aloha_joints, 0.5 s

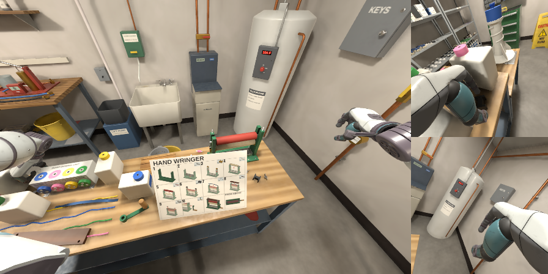R joints 19 64 0 126 24 -66 51, 654 -466 355, 45 -12 -88, 85 -23 47, 23, tips 22 28 153, 22 89 155, 9 54 92. L joints 72 74 -96 46 73 -76 141, 391 1007 36, 8 18 -98, 91 -42 0, 31, tips 21 -23 153, 22 -94 154, 8 -54 93. Torso joints 544. Base. Camera 142 14 728, 71 12 -69, 16 -99 0
[1.251, 1.290, -1.684, 0.806, 1.275, -1.318, 2.461, 0.26, 0.021, -0.023, 0.153, 0.022, -0.094, 0.154, 0.008, -0.054, 0.093, 0.336, 1.118, -0.003, 2.198, 0.417, -1.151, 0.889, 0.19, 0.022, 0.028, 0.153, 0.022, 0.089, 0.155, 0.009, 0.054, 0.092, 0.544, 0.000, 0.000, 0.000]

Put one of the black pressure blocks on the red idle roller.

[1.239, 1.279, -1.682, 0.787, 1.280, -1.307, 2.458, 0.17, 0.022, -0.027, 0.153, 0.022, -0.089, 0.154, 0.008, -0.055, 0.093, 0.335, 1.118, -0.002, 2.198, 0.417, -1.151, 0.889, 0.20, 0.022, 0.028, 0.153, 0.023, 0.088, 0.155, 0.009, 0.055, 0.092, 0.544, 0.000, 0.000, 0.000]
